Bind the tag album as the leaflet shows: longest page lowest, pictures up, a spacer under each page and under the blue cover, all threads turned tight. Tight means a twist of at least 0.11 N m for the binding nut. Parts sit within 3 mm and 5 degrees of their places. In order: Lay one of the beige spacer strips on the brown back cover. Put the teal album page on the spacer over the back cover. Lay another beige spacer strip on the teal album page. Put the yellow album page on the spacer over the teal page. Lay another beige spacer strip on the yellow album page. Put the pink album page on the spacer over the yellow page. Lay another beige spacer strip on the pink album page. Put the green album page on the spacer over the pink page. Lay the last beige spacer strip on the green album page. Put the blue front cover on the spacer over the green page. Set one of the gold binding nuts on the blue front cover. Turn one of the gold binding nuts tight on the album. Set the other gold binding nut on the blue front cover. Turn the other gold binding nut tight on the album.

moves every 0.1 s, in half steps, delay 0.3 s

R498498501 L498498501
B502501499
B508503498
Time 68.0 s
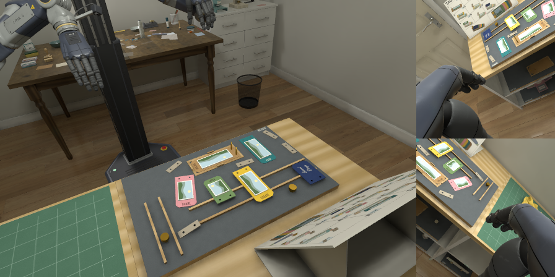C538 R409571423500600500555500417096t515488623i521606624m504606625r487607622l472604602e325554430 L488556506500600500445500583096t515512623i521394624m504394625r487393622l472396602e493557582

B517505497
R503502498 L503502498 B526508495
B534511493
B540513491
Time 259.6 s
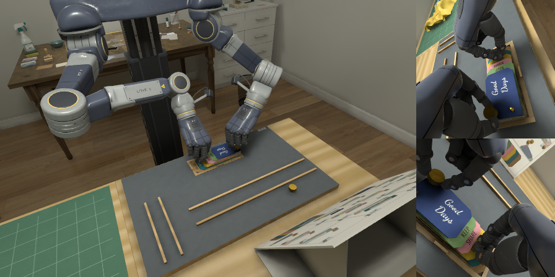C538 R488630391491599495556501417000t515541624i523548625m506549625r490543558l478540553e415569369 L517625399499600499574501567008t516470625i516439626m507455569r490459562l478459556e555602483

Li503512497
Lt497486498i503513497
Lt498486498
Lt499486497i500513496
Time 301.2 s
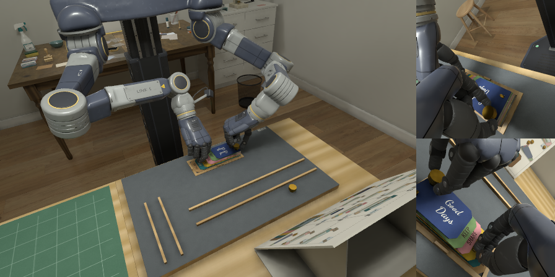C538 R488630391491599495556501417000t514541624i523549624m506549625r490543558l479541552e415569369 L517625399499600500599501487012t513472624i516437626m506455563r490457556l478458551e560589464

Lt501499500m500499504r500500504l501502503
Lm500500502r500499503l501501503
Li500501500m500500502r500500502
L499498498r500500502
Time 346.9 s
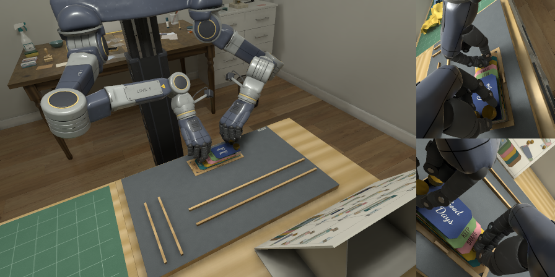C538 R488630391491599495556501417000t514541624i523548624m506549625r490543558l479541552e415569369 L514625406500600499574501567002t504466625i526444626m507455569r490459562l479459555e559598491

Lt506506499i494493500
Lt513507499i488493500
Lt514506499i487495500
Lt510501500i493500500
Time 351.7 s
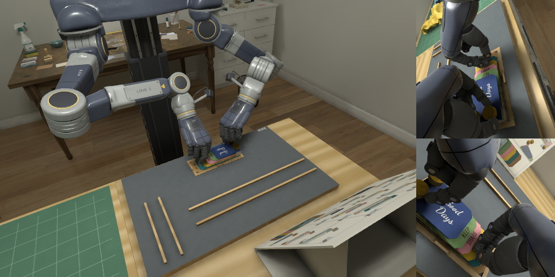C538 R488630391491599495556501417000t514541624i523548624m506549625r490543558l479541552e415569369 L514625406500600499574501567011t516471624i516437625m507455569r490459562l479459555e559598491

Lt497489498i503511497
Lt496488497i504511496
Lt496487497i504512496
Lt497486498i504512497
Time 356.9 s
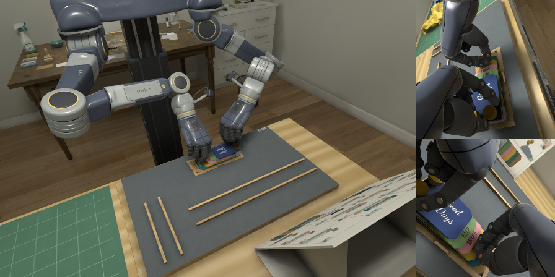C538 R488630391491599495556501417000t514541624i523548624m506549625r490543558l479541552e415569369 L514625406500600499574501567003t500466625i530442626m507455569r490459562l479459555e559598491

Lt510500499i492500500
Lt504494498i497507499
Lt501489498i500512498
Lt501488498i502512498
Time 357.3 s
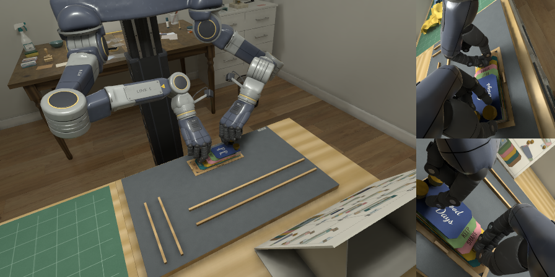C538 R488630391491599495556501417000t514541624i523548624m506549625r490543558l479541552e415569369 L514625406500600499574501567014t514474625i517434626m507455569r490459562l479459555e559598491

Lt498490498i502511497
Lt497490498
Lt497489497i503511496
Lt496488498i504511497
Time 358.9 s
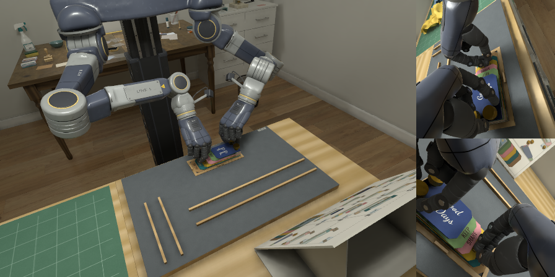C538 R488630391491599495556501417000t514541624i523548624m506549625r490543558l479541552e415569369 L514625406500600499574501567004t500467624i529441626m507455569r490459562l479459555e559598491

Lt507496499i496504499
Lt502490498i500510498
Lt500487498i501513498
Lt498490498
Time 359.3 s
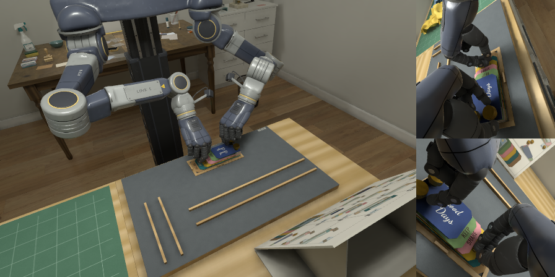C538 R488630391491599495556501417000t514541624i523548624m506549625r490543558l479541552e415569369 L514625406500600499574501567014t514474624i516434626m507455569r490459562l479459555e559598491

Lt497490498i502511498
Li503511497
Lt496489497i504511496
Lt496488497i504511496
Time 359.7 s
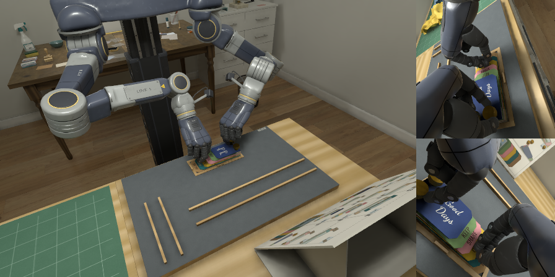C538 R488630391491599495556501417000t514541624i523548624m506549625r490543558l479541552e415569369 L514625406500600499574501567008t515470624i515439626m507455569r490459562l479459555e559598491

Lt496487498i504512497
Lt497486498i503512497
Lt499486498i502512497
Lt501486498i500512497
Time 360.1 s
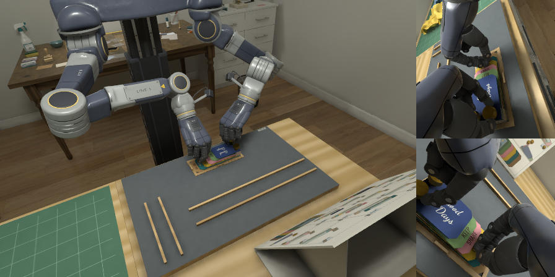C538 R488630391491599495556501417000t514541624i523548624m506549625r490543558l479541552e415569369 L514625406500600499574501567007t511470624i519440626m507455569r490459562l479459555e559598491

Lt497497500i503501500
Lt495500500i504498500
Lt496502499i504497499
Lt500504500i499495500
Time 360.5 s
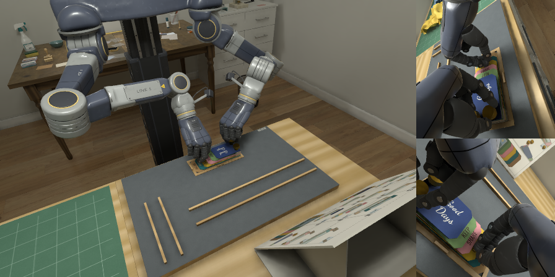C538 R488630391491599495556501417000t514541624i523548624m506549625r490543558l479541552e415569369 L514625406500600499574501567001t504466625i526444626m507455569r490459562l479459555e559598491

Lt507507500i493493500
Lt513507500i487493500
Lt514505499i488495500
Lt509500499i493501500
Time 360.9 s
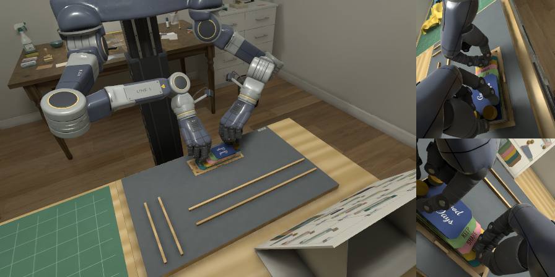C538 R488630391491599495556501417000t514541624i523548624m506549625r490543558l479541552e415569369 L514625406500600499574501567006t501468625i528440626m507455569r490459562l479459555e559598491

Lt504493499i499508499
Lt501488498i501513498
Lt498489498i502512497
hold
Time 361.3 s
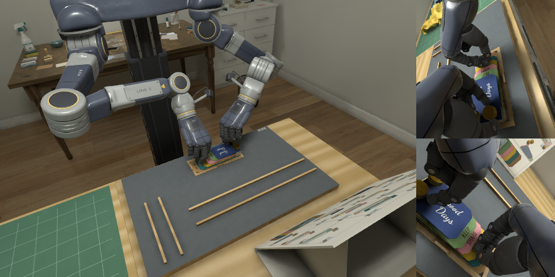C538 R488630391491599495556501417000t514541624i523548624m506549625r490543558l479541552e415569369 L514625406500600499574501567013t516473624i515435626m507455569r490459562l479459555e559598491

Lt497490498
Lt497489498i503511497
Lt496488498i504511497
Li504512497
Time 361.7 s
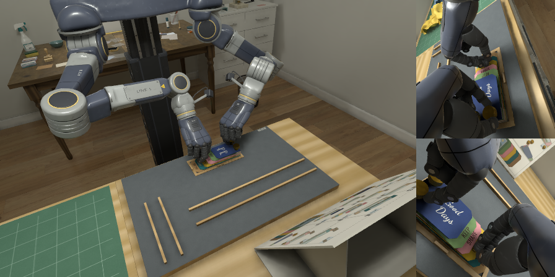C538 R488630391491599495556501417000t514541624i523548624m506549625r490543558l479541552e415569369 L514625406500600499574501567008t515470624i516439626m507455569r490459562l479459555e559598491

Lt497487497i504512496
Lt498486498i502513497
Li501513497
Lt496496500i503502500
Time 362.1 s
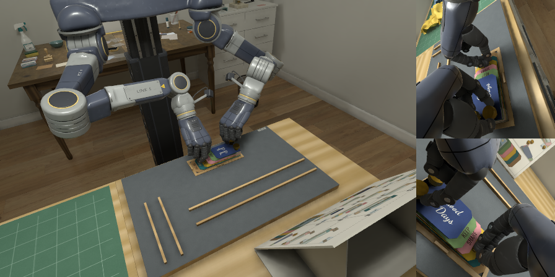C538 R488630391491599495556501417000t514541624i523548624m506549625r490543558l479541552e415569369 L514625406500600499574501567006t509469625i521440626m507455569r490459562l479459555e559598491

Lt496499499i504499499
Lt495501499i504497499
Lt498503500i501496500
Lt505507500i496494500
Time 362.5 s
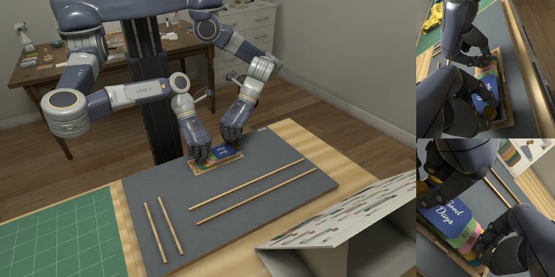C538 R488630391491599495556501417000t514541624i523548624m506549625r490543558l479541552e415569369 L514625406500600499574501567002t503466625i527444626m507455569r490459562l479459555e559598491

Lt511508500i489493500
Lt515506500i487495500
Lt511502499i491499500
Lt506495499i497505500
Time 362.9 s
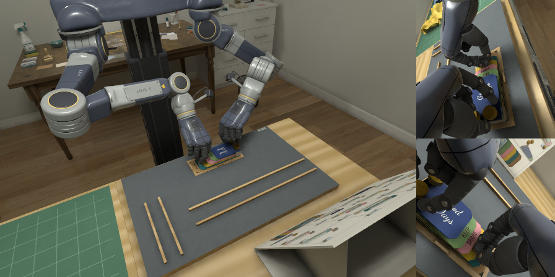C538 R488630391491599495556501417000t514541624i523548624m506549625r490543558l479541552e415569369 L514625406500600499574501567008t503470624i526438626m507455569r490459562l479459555e559598491

Lt502489498i501511498
Lt500488498i501512498
Lt497490498i501511497
Lt497490498
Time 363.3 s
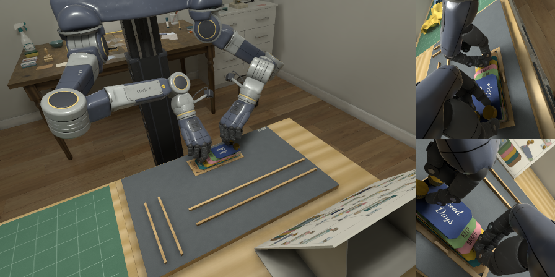C538 R488630391491599495556501417000t514541624i523548624m506549625r490543558l479541552e415569369 L514625406500600499574501567010t516471624i516437626m507455569r490459562l479459555e559598491

Lt497490498i503511497
Lt496489498i504511497
Lt496488498i505512497
Lt496487498i504512497
Lt497486497i503513496
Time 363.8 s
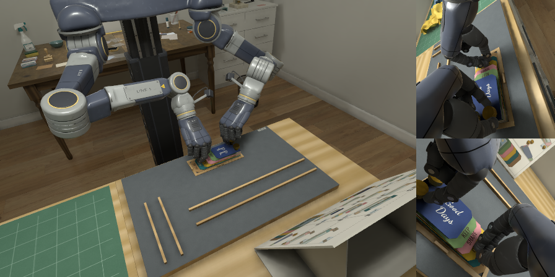C538 R488630391491599495556501417000t514541624i523548624m506549625r490543558l479541552e415569369 L514625406500600499574501567008t515470624i516439626m507455569r490459562l479459555e559598491

Lt498486497
Li500512496
Lt495498499i503501500
Lt493500499i504498500
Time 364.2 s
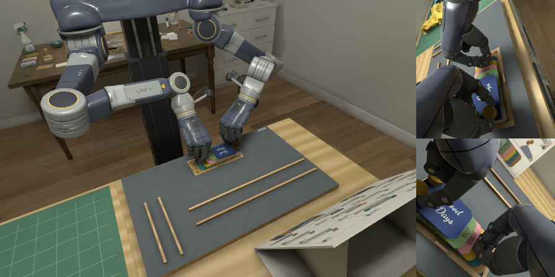C538 R488630391491599495556501417000t514541624i523548624m506549625r490543558l479541552e415569369 L514625406500600499574501567005t508468625i523441626m507455569r490459562l479459555e559598491

Lt495501500i503497500
Lt501505500i498494500
Lt509507500i492493500
Lt514507500i487494500
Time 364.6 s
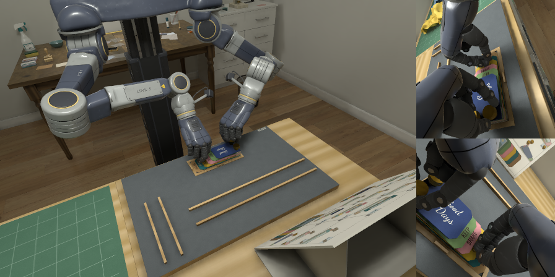C538 R488630391491599495556501417000t514541624i523548624m506549625r490543558l479541552e415569369 L514625406500600499574501567002t502466624i528443626m507455569r490459562l479459555e559598491

Lt513503500i489497500
Lt507498500i494502500
Lt503492499i499509499
Lt501488498i501513498
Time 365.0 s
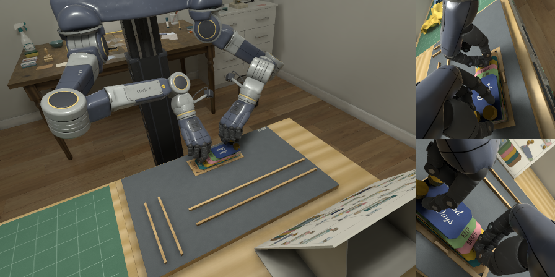C538 R488630391491599495556501417000t514541624i523548624m506549625r490543558l479541552e415569369 L514625406500600499574501567011t506471624i523436626m507455569r490459562l479459555e559598491

Lt498489497i502512497
hold
Lt497490498
Lt497489498i504511497
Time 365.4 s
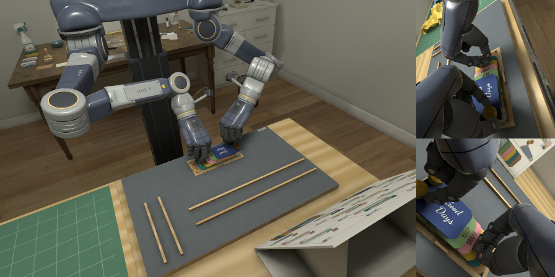C538 R488630391491599495556501417000t514541624i523548624m506549625r490543558l479541552e415569369 L514625406500600499574501567008t516470624i515438626m507455569r490459562l479459555e559598491

Lt496488498i505511497
Lt496487497i505512496
Lt496486497i503513496
Li502513497
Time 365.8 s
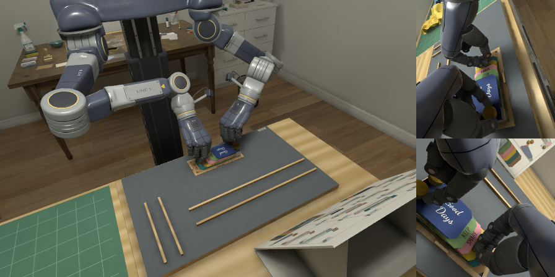C538 R488630391491599495556501417000t514541624i523548624m506549625r490543558l479541552e415569369 L514625406500600499574501567008t514470625i518439626m507455569r490459562l479459555e559598491

Lt498486498
Lt493496499i502502500
Lt492498499i503498500
Lt493500499i504497500
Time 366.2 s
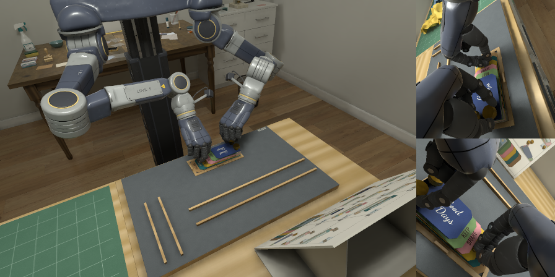C538 R488630391491599495556501417000t514541624i523548624m506549625r490543558l479541552e415569369 L514625406500600499574501567004t508468625i525443626m507455569r490459562l479459555e559598491

Lt499503500i501495500
Lt506507500i495493500
Lt512507500i488493500
L498500501t514506500i487495500
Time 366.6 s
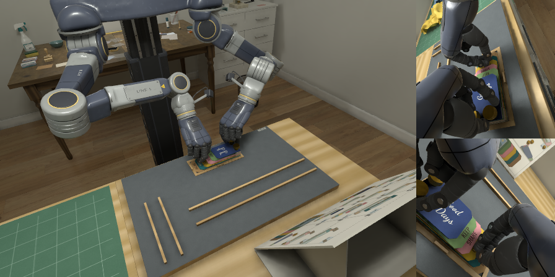C538 R488630391491599495556501417000t514541624i523548624m506549625r490543558l479541552e415569369 L514625406500600499574501567003t500466624i529442626m507455569r490459562l479459555e559598491

Lt510500499i492500499
Lt505494499i498507499
Lt502488498i501512498
Lt500488498i501512498
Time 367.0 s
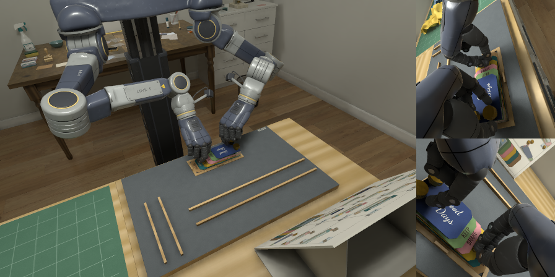C538 R488630391491599495556501417000t514541624i523548624m506549625r490543558l479541552e415569369 L514625406500600499574501567014t514474625i516434626m507455569r490459562l479459555e559598491

Lt498490498
Lt497490498i502511497
Lt496489497i503511496
Li504512496
Lt496488497i505512496
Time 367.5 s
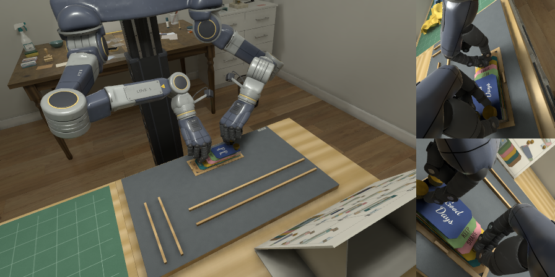C538 R488630391491599495556501417000t514541624i523548624m506549625r490543558l479541552e415569369 L514625406500600499574501567008t516469624i515438626m507455569r490459562l479459555e559598491

Lt495487498i504512497
Lt495486498i503513497
Lt496486498
Lt497486497i500512497
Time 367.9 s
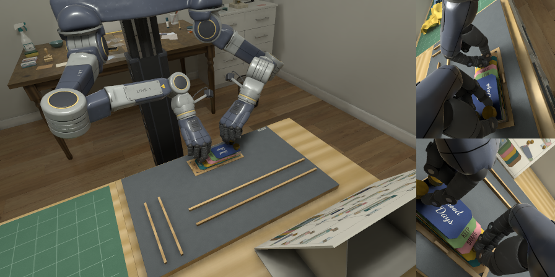C538 R488630391491599495556501417000t514541624i523548624m506549625r490543558l479541552e415569369 L514625406500600499574501567007t514469624i519440626m507455569r490459562l479459555e559598491

Lt497491498i501506498
Lt492496498i503500499
Lt490499498i504496500
Lt495501499i502495500
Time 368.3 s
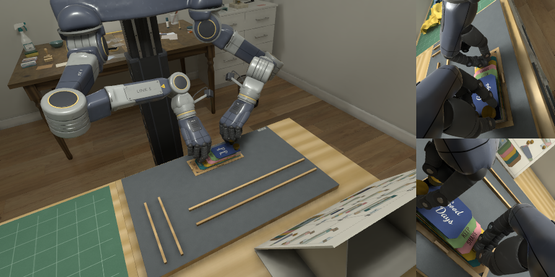C538 R488630391491599495556501417000t514541624i523548624m506549625r490543558l479541552e415569369 L514625407500600499574500567004t509468626i525444626m507455569r490459562l479459555e559598491

Lt503506500i497493501
Lt510507500i490493500
Lt513506500i488495500
Lt499499500i502501500
